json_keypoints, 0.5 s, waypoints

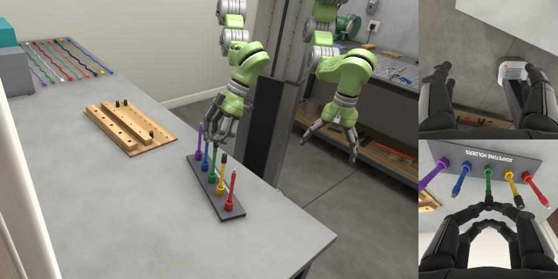R 638 76 187, 38 -19 -91, 45 89 0, 8, tips 19 -11 146, 18 13 145, -18 6 145, -18 -4 146. L 452 377 179, 0 0 -100, 0 -100 0, 126, tips 18 74 147, 18 -74 147, -18 -74 147, -18 74 147. Base. Camera 1311 424 670, -74 -39 -54, -51 86 8
{"right": {"points": [592.3, 99.6, 295.4, 631.3, 63.8, 186.8, 644.1, 88.8, 186.8], "thumb": [18.7, -10.8, 146.2], "index": [18.4, 13.3, 145.1], "middle": [-18.4, 6.4, 145.5], "ring": [-18.4, -3.8, 145.6]}, "left": {"points": [452.0, 376.8, 298.9, 451.7, 303.7, 178.9, 451.7, 449.8, 178.9], "thumb": [18.4, 74.0, 146.6], "index": [18.4, -74.1, 146.5], "middle": [-18.4, -74.1, 146.5], "ring": [-18.4, 74.1, 146.5]}, "base": [0.0, 0.0, 0.000]}

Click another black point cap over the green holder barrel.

{"right": {"points": [591.8, 99.1, 288.1, 632.7, 67.0, 179.5, 641.8, 84.9, 179.5], "thumb": [18.6, 5.6, 138.1], "index": [18.4, -9.0, 134.8], "middle": [-18.4, -15.8, 133.0], "ring": [-18.4, 19.1, 132.3]}, "base": [-0.1, 0.0, 0.000]}
